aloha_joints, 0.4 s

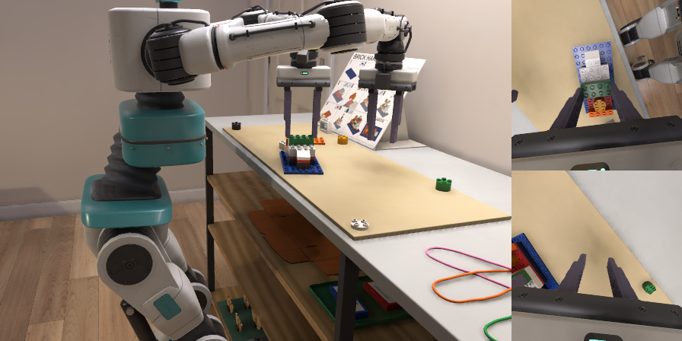R joints 101 22 -100 67 102 -89 3, 569 -145 951, 0 0 -100, 65 -76 0, 45. L joints 101 3 -92 92 101 -88 -18, 385 -59 952, 1 0 -100, -96 28 -1, 56. Torso joints 330. Base. Camera -67 -1140 1204, 28 91 -29, 96 -29 1
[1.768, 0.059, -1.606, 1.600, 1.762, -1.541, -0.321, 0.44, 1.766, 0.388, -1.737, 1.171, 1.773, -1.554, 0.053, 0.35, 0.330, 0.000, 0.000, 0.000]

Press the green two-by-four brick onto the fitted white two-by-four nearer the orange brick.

[1.775, 0.061, -1.613, 1.600, 1.777, -1.534, -0.326, 0.54, 1.766, 0.388, -1.736, 1.170, 1.773, -1.554, 0.052, 0.35, 0.330, 0.000, 0.000, 0.000]
